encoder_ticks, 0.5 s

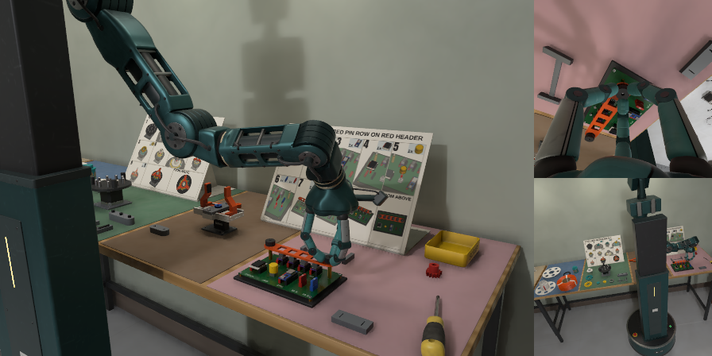R joints 85 32 64 39 -90 101, 187 -477 62, -1 1 -100, -100 8 1, 16, tips 0 -17 151, 14 8 152, -14 8 151. Torso joints 737. Base. Camera -536 -793 414, 82 52 -24, 53 -85 -2
3020,2413,2780,2493,1028,3201,16,0,-17,151,14,8,152,-14,8,151,737,0,0,2048

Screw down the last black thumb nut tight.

2976,2309,2960,2286,1263,3719,2,0,-5,145,-1,-1,143,-1,1,143,737,0,0,2048
